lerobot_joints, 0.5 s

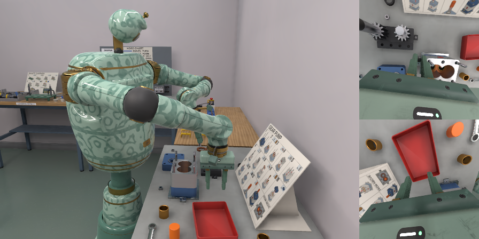R joints 92 24 -113 86 -111 79 -69, 482 -122 154, 0 0 -100, -95 -32 0, 42. L joints 74 45 -93 139 90 -115 141, 332 165 198, 30 6 -95, 16 -99 -1, 10. Torso joints 468. Base. Camera 657 -895 621, -36 89 -28, 93 37 0
{"right_j1.pos": 91.8, "right_j2.pos": 24.0, "right_j3.pos": -112.7, "right_j4.pos": 86.3, "right_j5.pos": -111.5, "right_j6.pos": 78.9, "right_j7.pos": -68.9, "right_grip.pos": 39, "left_j1.pos": 74.1, "left_j2.pos": 45.1, "left_j3.pos": -93.4, "left_j4.pos": 138.9, "left_j5.pos": 89.8, "left_j6.pos": -115.0, "left_j7.pos": 141.0, "left_grip.pos": 10, "t1.pos": 467.5, "forward.pos": 0.0, "left.pos": 0.0, "turn_left.pos": 0.0}

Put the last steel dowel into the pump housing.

{"right_j1.pos": 91.8, "right_j2.pos": 24.0, "right_j3.pos": -112.7, "right_j4.pos": 86.3, "right_j5.pos": -111.5, "right_j6.pos": 78.9, "right_j7.pos": -68.8, "right_grip.pos": 39, "left_j1.pos": 74.1, "left_j2.pos": 26.4, "left_j3.pos": -95.3, "left_j4.pos": 127.8, "left_j5.pos": 90.0, "left_j6.pos": -116.0, "left_j7.pos": 143.5, "left_grip.pos": 0, "t1.pos": 467.5, "forward.pos": 0.0, "left.pos": 0.0, "turn_left.pos": 0.0}
